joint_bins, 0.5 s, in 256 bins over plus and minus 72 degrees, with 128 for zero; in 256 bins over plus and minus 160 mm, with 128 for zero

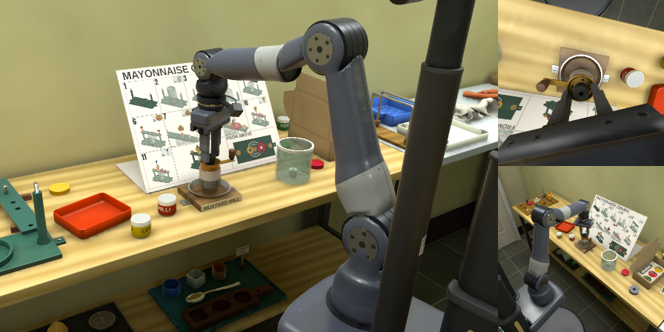R joints -1 29 73 0 78 165, 530 11 119, 0 0 -100, -28 96 1, 37. Torso joints 411. Camera -327 809 625, 61 -67 -42, -72 -69 5

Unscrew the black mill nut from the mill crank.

128 128 128 128 128 129 45 128
